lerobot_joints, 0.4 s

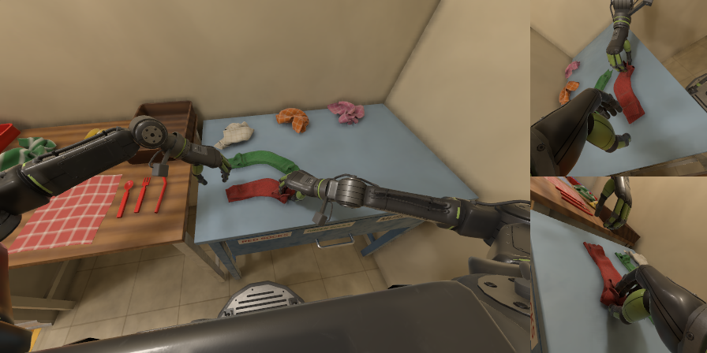R joints 41 63 -72 123 27 -27 37, 420 -131 841, 24 24 -94, 69 64 34, 18, tips 16 29 124, 21 61 126, 4 63 125, -12 62 122, -28 63 109. L joints 76 45 -82 100 99 -58 -32, 460 98 915, -1 1 -100, -15 99 1, 44, tips 15 -17 124, 21 -76 126, 4 -76 125, -13 -76 122, -28 -79 109. Torso joints 412. Base. Head -8 52. Camera 97 -11 1374, 61 -9 -79, -14 -99 0
{"right_j1.pos": 40.6, "right_j2.pos": 63.0, "right_j3.pos": -71.7, "right_j4.pos": 122.9, "right_j5.pos": 27.2, "right_j6.pos": -26.8, "right_j7.pos": 37.0, "right_grip.pos": 19, "right_thumb_x.pos": 15.5, "right_thumb_y.pos": 28.8, "right_thumb_z.pos": 124.2, "right_index_x.pos": 20.8, "right_index_y.pos": 60.9, "right_index_z.pos": 125.6, "right_middle_x.pos": 3.9, "right_middle_y.pos": 63.3, "right_middle_z.pos": 125.0, "right_ring_x.pos": -12.4, "right_ring_y.pos": 61.6, "right_ring_z.pos": 121.8, "right_little_x.pos": -27.8, "right_little_y.pos": 62.9, "right_little_z.pos": 109.3, "left_j1.pos": 75.9, "left_j2.pos": 44.8, "left_j3.pos": -81.6, "left_j4.pos": 100.0, "left_j5.pos": 98.6, "left_j6.pos": -58.5, "left_j7.pos": -32.3, "left_grip.pos": 46, "left_thumb_x.pos": 15.1, "left_thumb_y.pos": -17.1, "left_thumb_z.pos": 124.3, "left_index_x.pos": 20.9, "left_index_y.pos": -76.2, "left_index_z.pos": 125.6, "left_middle_x.pos": 4.2, "left_middle_y.pos": -76.0, "left_middle_z.pos": 125.0, "left_ring_x.pos": -12.9, "left_ring_y.pos": -76.5, "left_ring_z.pos": 121.8, "left_little_x.pos": -27.8, "left_little_y.pos": -78.8, "left_little_z.pos": 109.0, "t1.pos": 412.5, "forward.pos": 0.0, "left.pos": 0.0, "turn_left.pos": 0.0, "pan.pos": -8.1, "tilt.pos": 52.1}

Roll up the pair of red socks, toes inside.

{"right_j1.pos": 40.5, "right_j2.pos": 62.4, "right_j3.pos": -71.7, "right_j4.pos": 122.3, "right_j5.pos": 26.9, "right_j6.pos": -26.7, "right_j7.pos": 36.9, "right_grip.pos": 5, "right_thumb_x.pos": 15.2, "right_thumb_y.pos": 34.6, "right_thumb_z.pos": 124.2, "right_index_x.pos": 20.8, "right_index_y.pos": 51.3, "right_index_z.pos": 125.2, "right_middle_x.pos": 3.9, "right_middle_y.pos": 56.1, "right_middle_z.pos": 125.1, "right_ring_x.pos": -12.4, "right_ring_y.pos": 52.5, "right_ring_z.pos": 121.8, "right_little_x.pos": -27.5, "right_little_y.pos": 53.7, "right_little_z.pos": 109.4, "left_j1.pos": 75.9, "left_j2.pos": 44.8, "left_j3.pos": -81.6, "left_j4.pos": 99.9, "left_j5.pos": 98.6, "left_j6.pos": -58.5, "left_j7.pos": -32.3, "left_grip.pos": 46, "left_thumb_x.pos": 14.5, "left_thumb_y.pos": -17.0, "left_thumb_z.pos": 124.2, "left_index_x.pos": 20.9, "left_index_y.pos": -76.1, "left_index_z.pos": 125.7, "left_middle_x.pos": 4.3, "left_middle_y.pos": -75.6, "left_middle_z.pos": 125.0, "left_ring_x.pos": -12.9, "left_ring_y.pos": -76.6, "left_ring_z.pos": 121.7, "left_little_x.pos": -27.7, "left_little_y.pos": -78.8, "left_little_z.pos": 109.0, "t1.pos": 412.4, "forward.pos": -0.1, "left.pos": 0.2, "turn_left.pos": 0.0, "pan.pos": -8.1, "tilt.pos": 52.1}
